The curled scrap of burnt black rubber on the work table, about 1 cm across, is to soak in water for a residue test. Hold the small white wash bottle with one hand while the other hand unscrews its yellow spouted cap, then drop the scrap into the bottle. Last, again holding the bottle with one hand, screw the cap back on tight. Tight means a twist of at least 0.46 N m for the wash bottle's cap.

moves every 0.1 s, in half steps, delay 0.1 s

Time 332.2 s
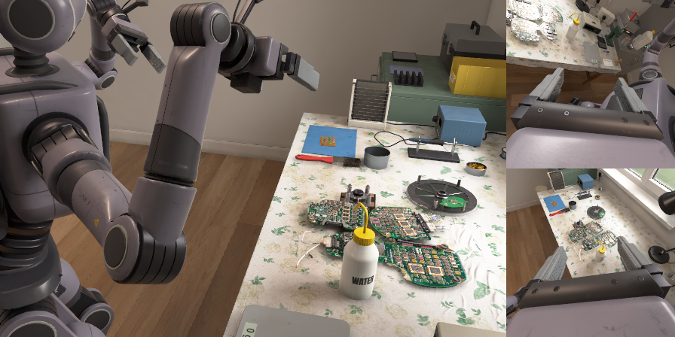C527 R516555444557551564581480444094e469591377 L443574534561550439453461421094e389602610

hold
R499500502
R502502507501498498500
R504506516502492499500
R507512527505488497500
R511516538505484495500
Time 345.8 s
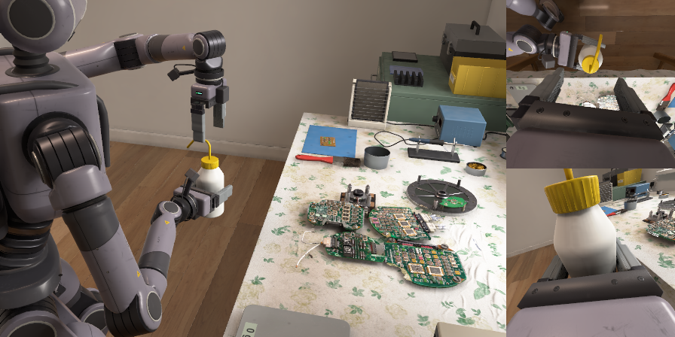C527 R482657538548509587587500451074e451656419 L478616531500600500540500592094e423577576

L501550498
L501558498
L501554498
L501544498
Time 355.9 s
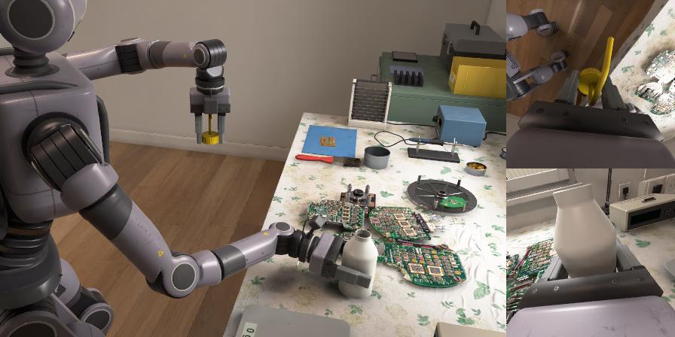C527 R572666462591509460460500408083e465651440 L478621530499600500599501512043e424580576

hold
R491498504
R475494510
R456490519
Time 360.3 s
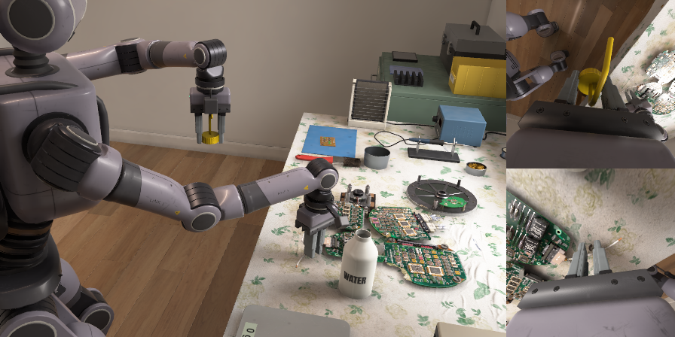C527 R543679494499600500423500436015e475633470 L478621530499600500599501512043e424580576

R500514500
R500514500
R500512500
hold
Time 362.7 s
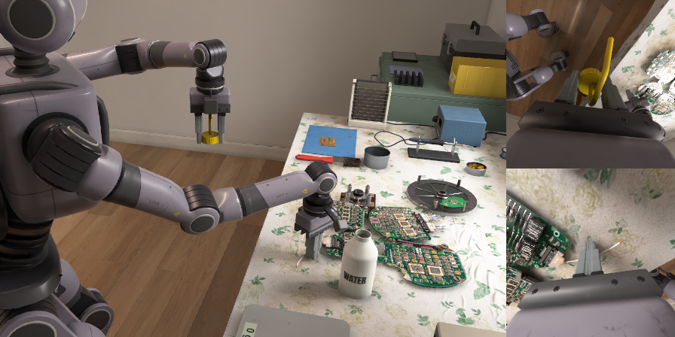C527 R543680494500600500423500436011e475633471 L478621530499600500599501512043e424580576

R488484513
R489488512
R494492509
hold
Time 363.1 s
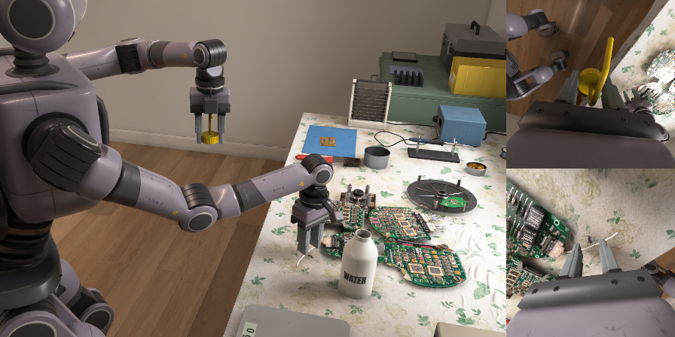C527 R540677497500600500423500436033e473634472 L478621530499600500599501512043e424580576

hold
hold
R506504493500496500482
R512510487500494500500
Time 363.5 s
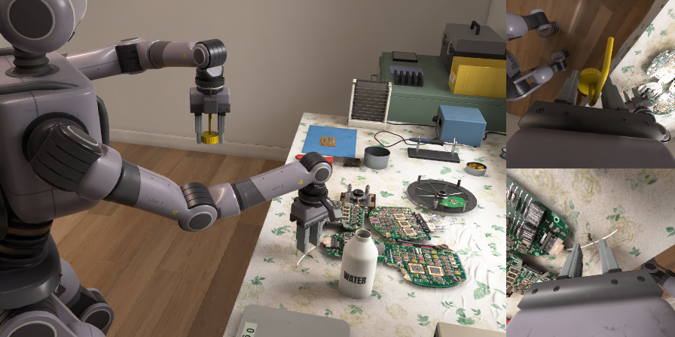C527 R540677497500600500424500436033e473633472 L478621530499600500599501512043e424580576

R512512487500494500500
R509510488500496500500
R504510493500496500500
R503512497
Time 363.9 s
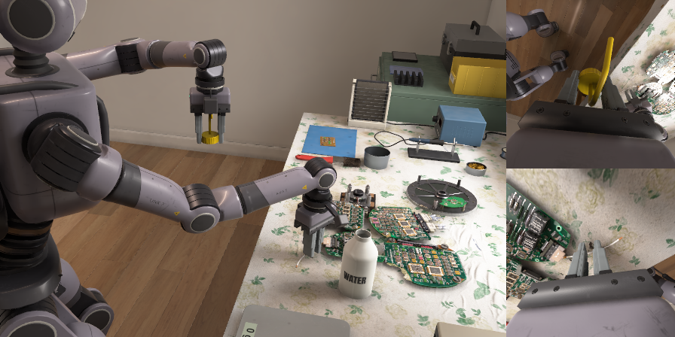C527 R543679494500600500426500432015e475633470 L478621530499600500599501512043e424580576

R501512498
R500512500
R500512500
R500510500
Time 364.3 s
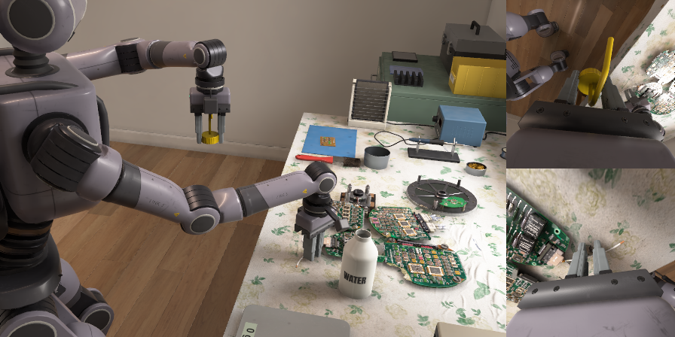C527 R543682494500600500427500432015e475633470 L478621530499600500599501512043e424580576

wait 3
R500504500500500500497
R500504500500500500496
hold
hold
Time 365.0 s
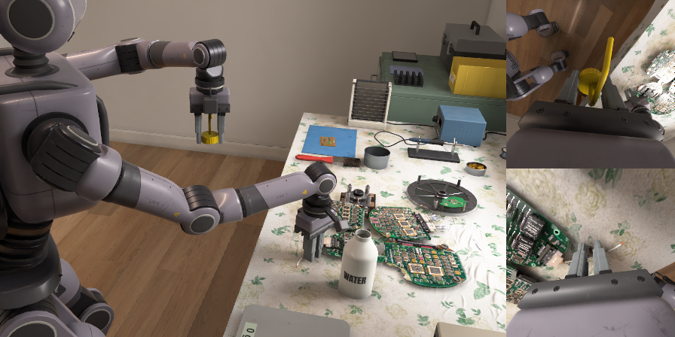C527 R543682494500600500427500432012e475634470 L478621530499600500599501512043e424580576

hold
R500504500500500500497
hold
R500504500500500500497
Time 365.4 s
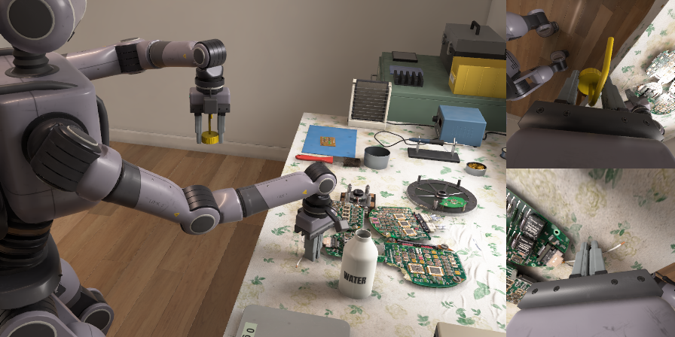C527 R543682494500600500427500432006e475634470 L478621530499600500599501512043e424580576

hold
hold
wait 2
R500494500499500502509
R498486499
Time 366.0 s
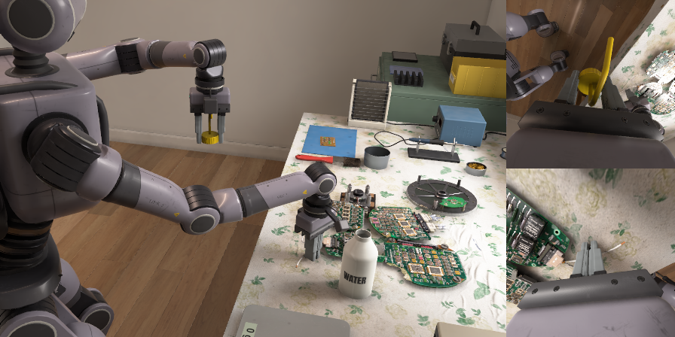C527 R543682494500600500427500432004e475633470 L478621530499600500599501512043e424580576

R500478500
R500478500501500498500
R502478501504500493500
R504480501505500489500
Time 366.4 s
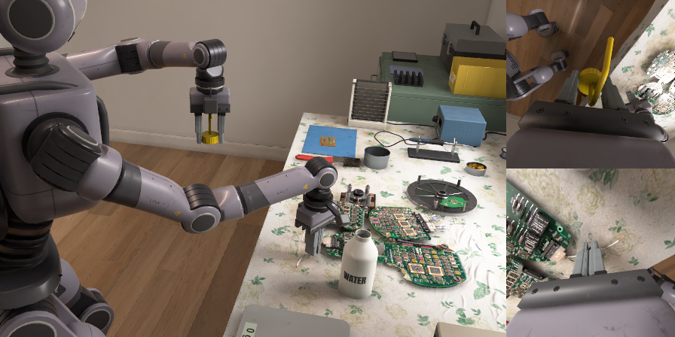C527 R543677494502600501427502432005e474634470 L478621530499600500599501512043e424580576

R504478501505500487500
R504480501508500486500
R504484501507500487500
R502488501504500491500e486510507
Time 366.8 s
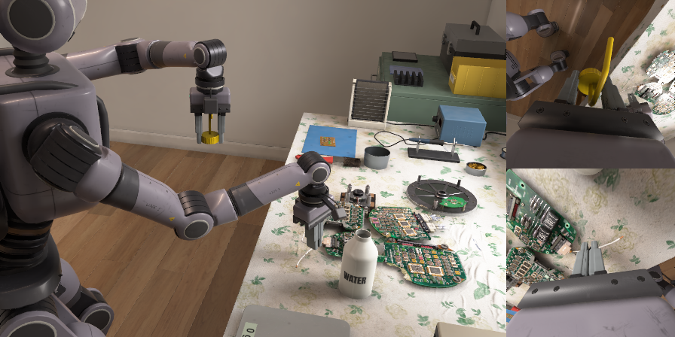C527 R544672495512599506427513432005e471638470 L478621530499600500599501512043e424580576

hold
hold
hold
hold
R503482497502498494500
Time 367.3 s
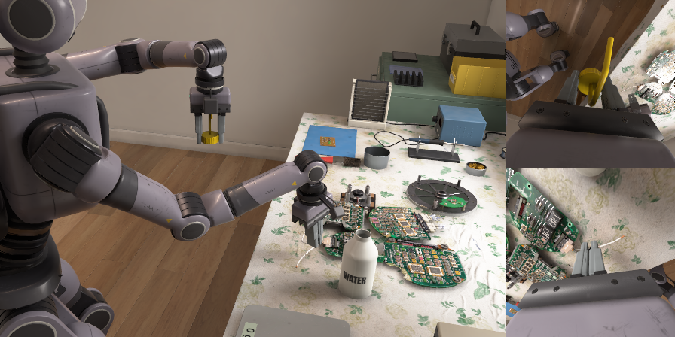C527 R544672495514599507428515433005e470638471 L478621530499600500599501512043e424580576

R507460496504494486500
R508438492505492483500
R511422488506490479500
R516410479505484474500
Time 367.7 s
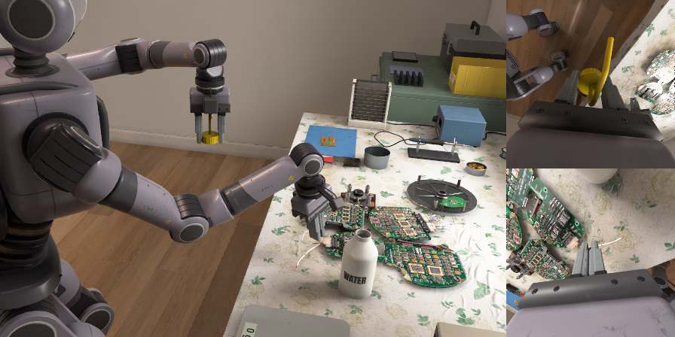C527 R545664494522597510432523430005e469639470 L478621530499600500599501512043e424580576

R518408472499480473500
R520418464490480477500e521490483
R522434456482480483500e526484480
R521456452476480490500
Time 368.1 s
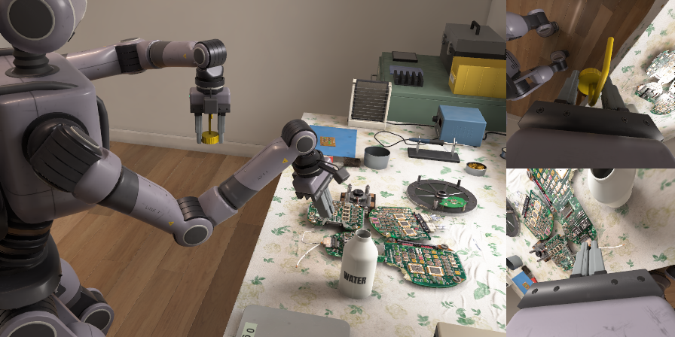C527 R549644487539591513448533421005e472639467 L478621530499600500599501512043e424580576

R519474451473482493500
R519484451470484496500
R518488453470486496500
R516492457472486497500
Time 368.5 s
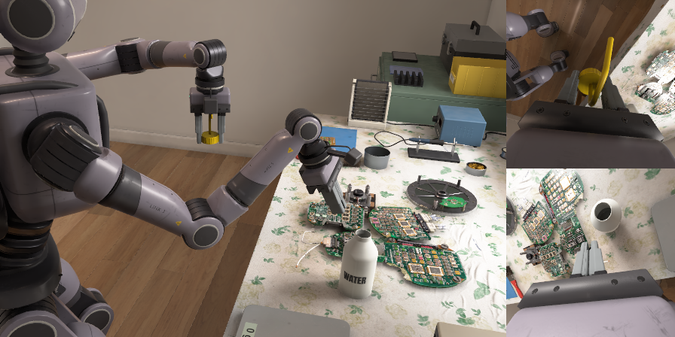C527 R554636475544590498463516409005e479635458 L478621530499600500599501512043e424580576

R514494464476488498500
R511494474484492500500
R507496483490496499500
R502498492
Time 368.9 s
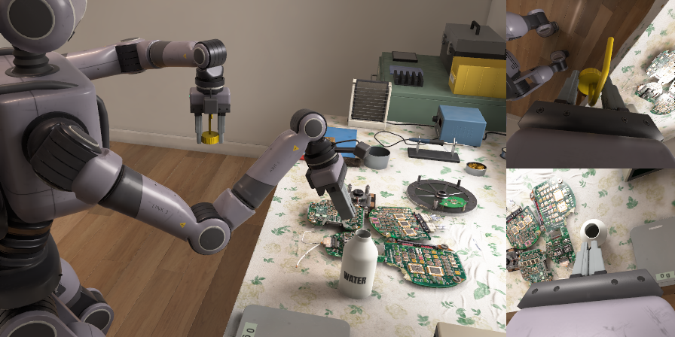C527 R556635468545588487470501405005e482634453 L478621530499600500599501512043e424580576

R501500498498498499500
hold
hold
R507502498501500504500
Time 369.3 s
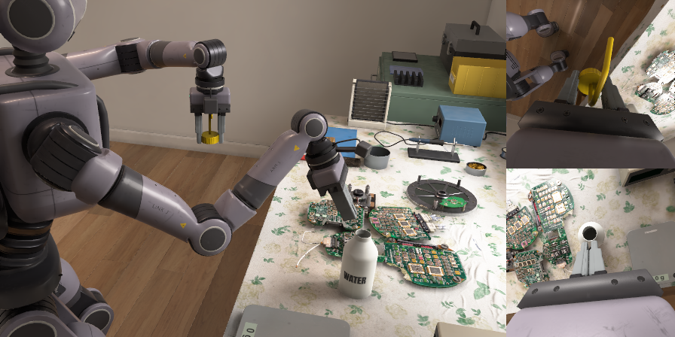C527 R556635468546588486471500404005e482634453 L478621530499600500599501512043e424580576

R516506496503500511500
R522510493506500518500
R525514492507500520500
R525512492506500518500
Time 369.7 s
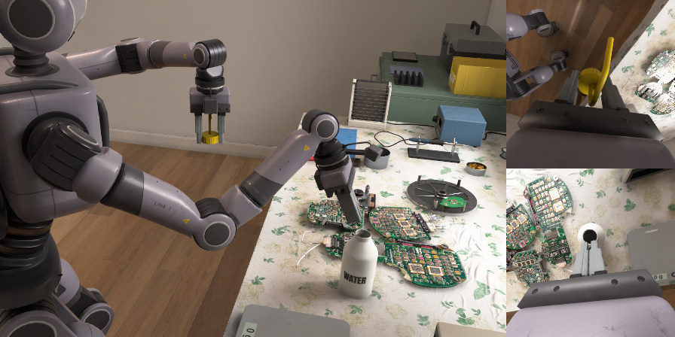C527 R559636467538592488471500404005e485630454 L478621530499600500599501512043e424580576

R520512493506500516500
R514510495505500512500
R509512498502500507500
R504514499501500504500
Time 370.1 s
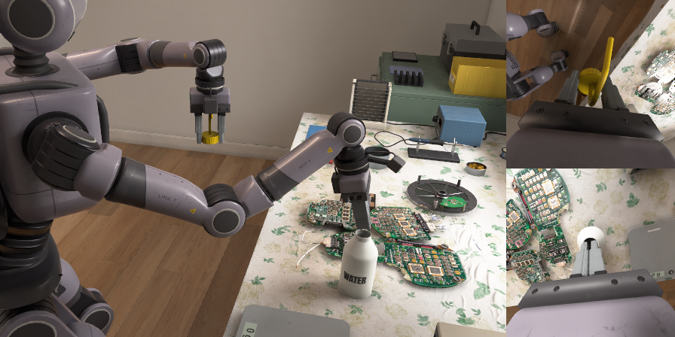C527 R564639465526596493471500404005e489622454 L478621530499600500599501512043e424580576

R502514501499500502510
R500508500500500500509
hold
hold
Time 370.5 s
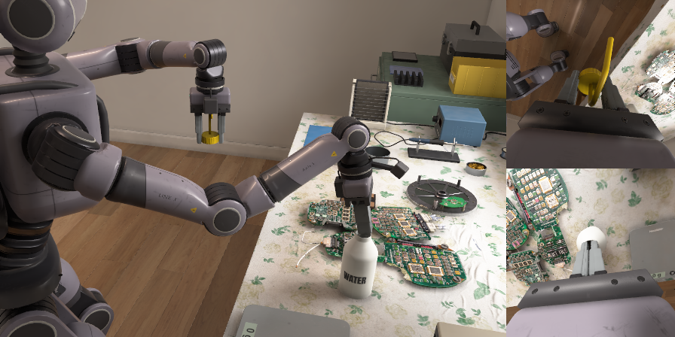C527 R564642465525597493471500404005e489623453 L478621530499600500599501512043e424580576

hold
hold
hold
hold
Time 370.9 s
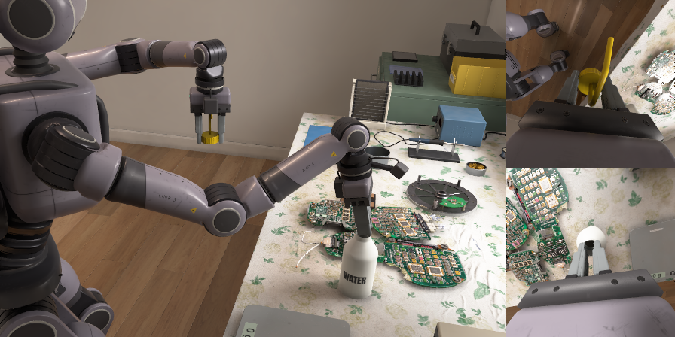C527 R564642465525597493471500404014e489623453 L478621530499600500599501512043e424580576

hold
R495498503497502495510
R490496506495502488531
R483496508492504481500e475540508
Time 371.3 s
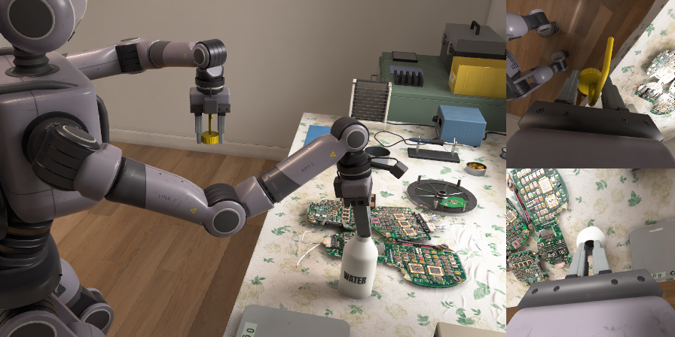C527 R564641466527596491470500404014e488625454 L478621530499600500599501512043e424580576

R477494508492506475540
R472492511491506473528
R472492511489506470540
R472492513488506468500
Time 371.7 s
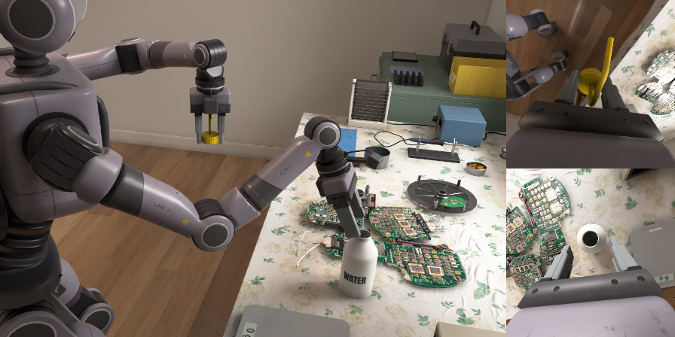C527 R559640468542589485467499406072e482634454 L478621530499600500599501512043e424580576

R470492513488506468500
R470494513487506470500
R474498512489506470500
R479508509490506468500
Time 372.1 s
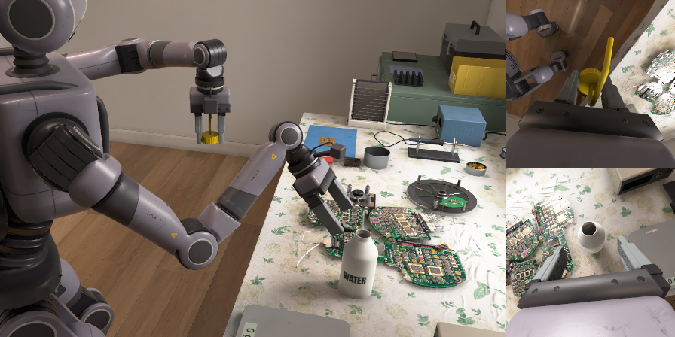C527 R552638471563572473462499407094e472645451 L478621530499600500599501512043e424580576

R484518506488504468500
R491528504486502467500
R495534503485500469500e458530470
R498540499485500469500
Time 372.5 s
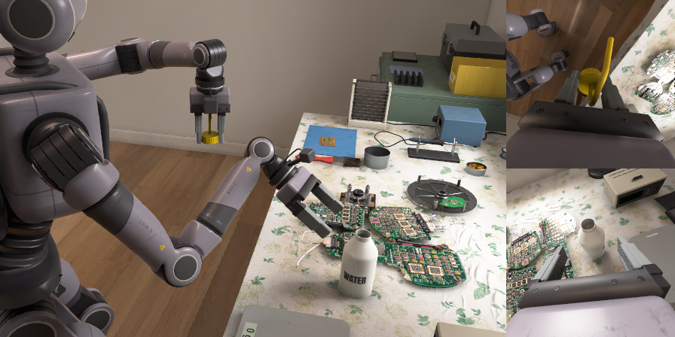C527 R549643472578552465460500409094e463653445 L478621530499600500599501512043e424580576

R498544499485500469500
R498546499488500468500
R498544501487500470500
R498540501489500472500
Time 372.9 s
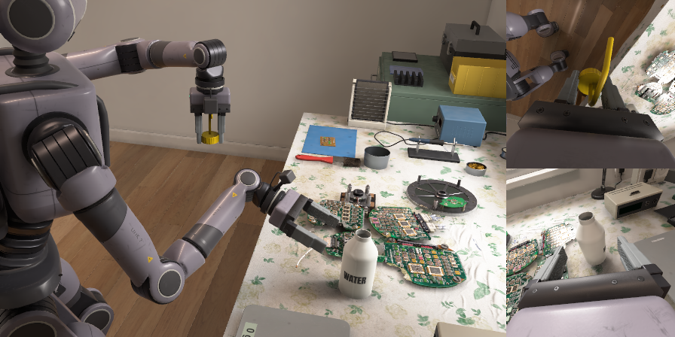C527 R548653472588528461460500409094e456657439 L478621530499600500599501512043e424580576

R498534501490498477500
R498524501492498483500
R498514499496500491500
R500508500497500495500
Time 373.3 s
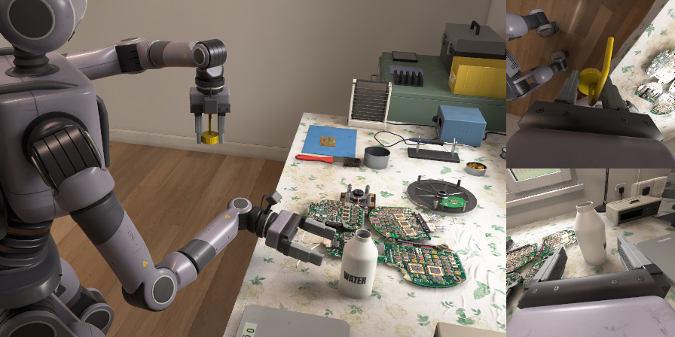C527 R548659473591512460460500408094e455657437 L478621530499600500599501512043e424580576

hold
hold
hold
R514506493
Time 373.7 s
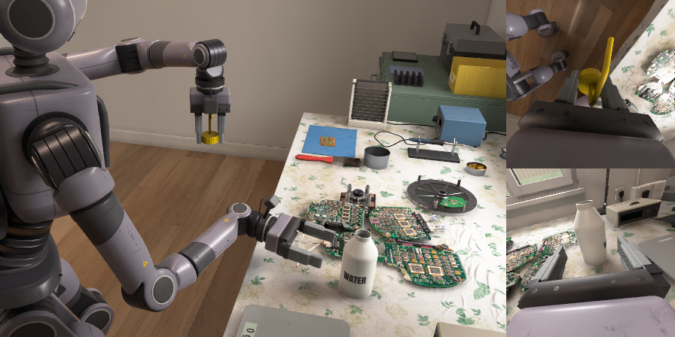C527 R548660473591509460460499408094e455657437 L478621530499600500599501512043e424580576

R533514486
R547520479
R556520477
R554518477
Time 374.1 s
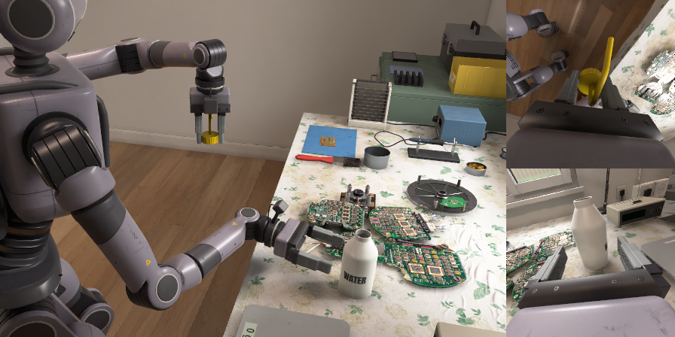C527 R554662470591509460460499408094e458656436 L478621530499600500599501512043e424580576

R547512477
R544508481
R544506483
R539504483
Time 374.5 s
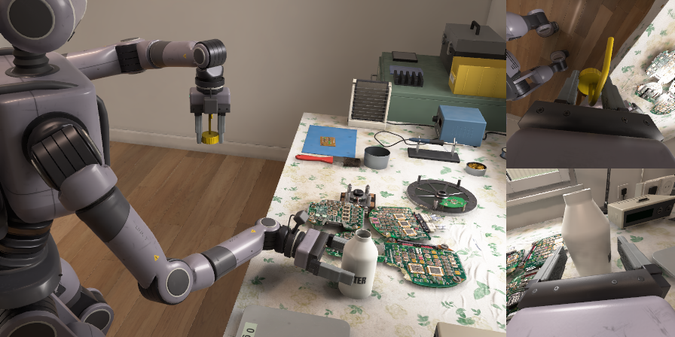C527 R566665464591509460460499408094e465652437 L478621530499600500599501512043e424580576

R528504487
R516502494
hold
hold
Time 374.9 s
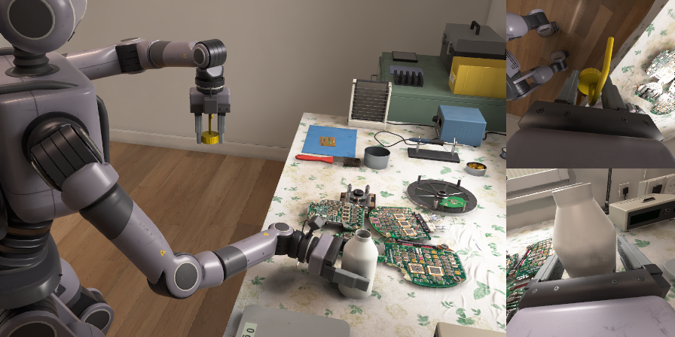C527 R572666462591509460460499408094e467650438 L478621530499600500599501512043e424580576

R498500499500500500493
hold
hold
hold
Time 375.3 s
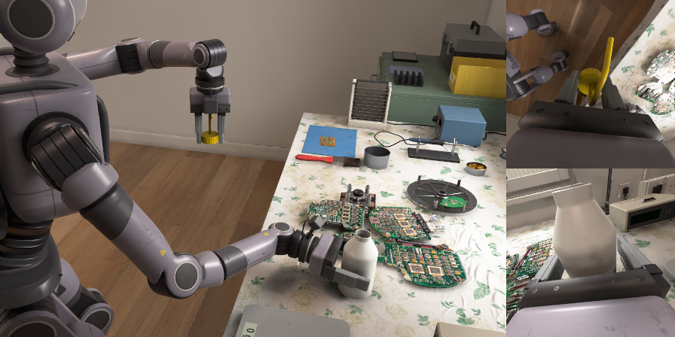C527 R572666462591509460460499408094e467650438 L478621530499600500599501512043e424580576

hold
R500500500500500500493
hold
R500500500500500500493
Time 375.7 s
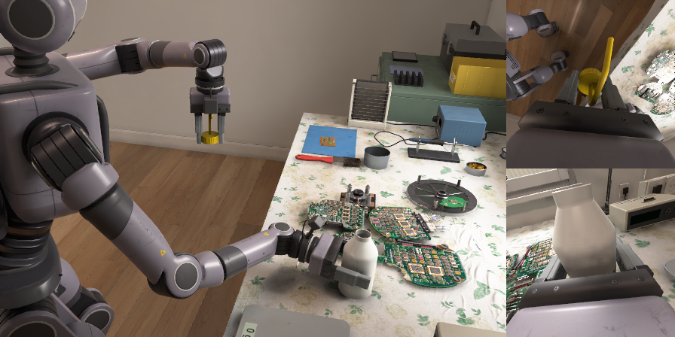C527 R572666462591509460460499408080e467650438 L478621530499600500599501512043e424580576

hold
R500500500500500500493
hold
hold
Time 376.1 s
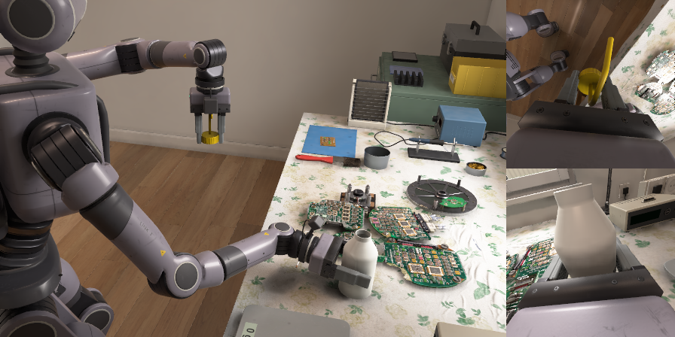C527 R572666462591509460460499408074e467650438 L478621530499600500599501512043e424580576

hold
R500500500500500500493
R500500500500500500504
hold
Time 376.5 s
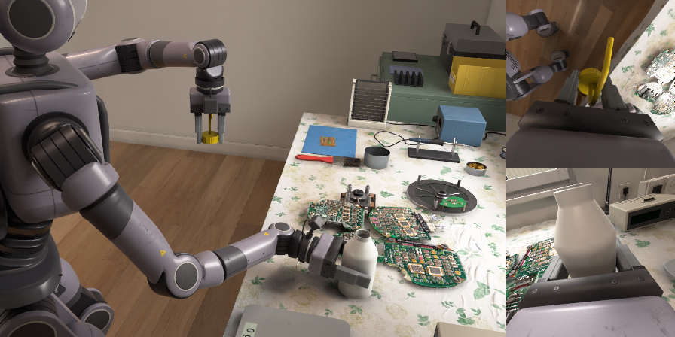C527 R572666462591509460460499408074e467650438 L478621530499600500599501512043e424580576

hold
hold
hold
hold
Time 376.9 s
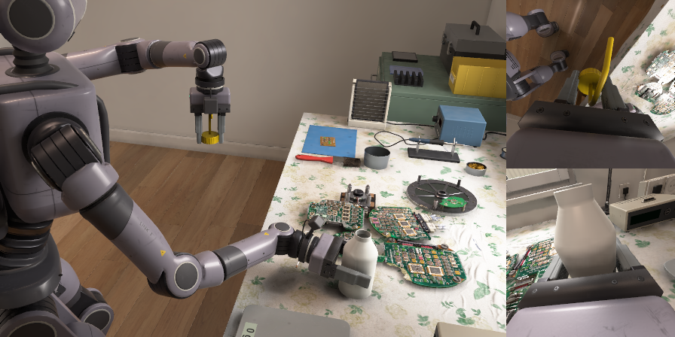C527 R572666462591509460460499408074e467650438 L478621530499600500599501512043e424580576

hold
R498482501
R493462504
R488444505
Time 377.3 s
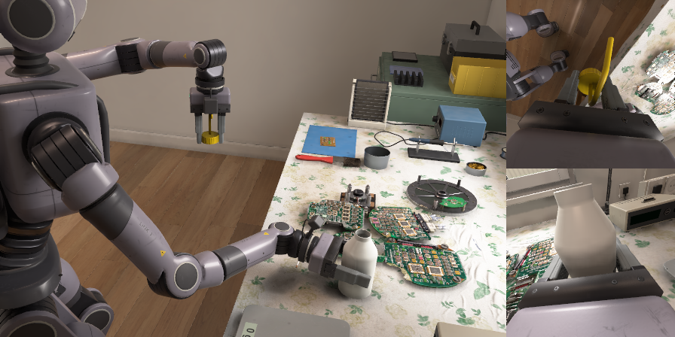C527 R571663462591509460460499408074e467651437 L478621530499600500599501512043e424580576

R481438509500498500500
R469446523500490500500
R455460538501480498500
R443480551501472498500
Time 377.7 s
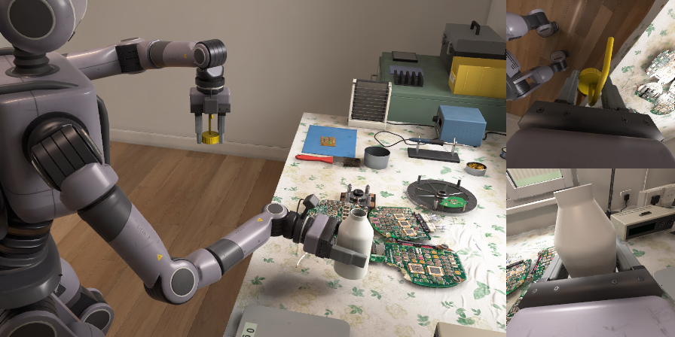C527 R566652466593510465465500406074e463652433 L478621530499600500599501512043e424580576

R437496560501468498500
R434504563500466500500
R432506563500464500500
R430506562500464500500
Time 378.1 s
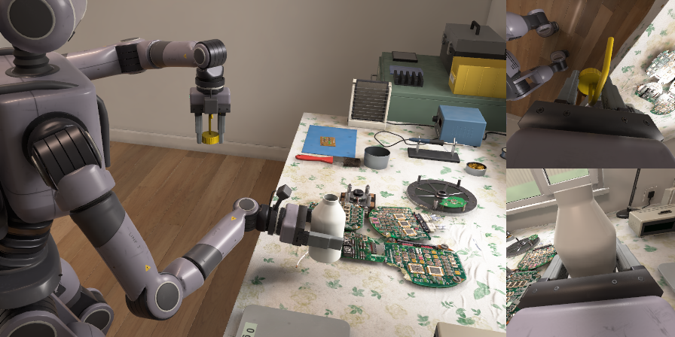C527 R553651478599509486486500401074e458655427 L478621530499600500599501512043e424580576

R429506564500464500500
R431504565501464498500
R430504562501464498500
R427504564500464500500
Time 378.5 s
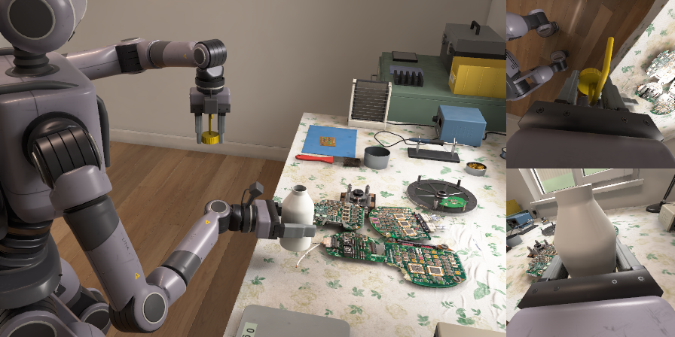C527 R538652492599509514514500401074e452656420 L478621530499600500599501512043e424580576

R427506564500464500500
R428506562500466500500
R428506562500464500500
R427504564500464500500
